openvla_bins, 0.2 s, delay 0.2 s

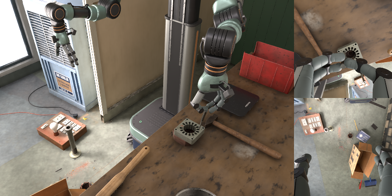R -405 -198 1323, 1 78 63, 74 41 -53, 126, tips 0 -75 146, 12 74 147, -12 74 147. L 191 40 832, 1 79 62, -93 23 -28, 0, tips 0 11 130, 12 -5 130, -12 -9 131. Camera 1562, -1 -78 -62

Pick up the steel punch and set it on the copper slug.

128 128 128 128 128 128 255 128 128 128 128 128 128 128 128 128 113 123 134 125 130 126 0 128 128 128 128 128 128 128 128 128
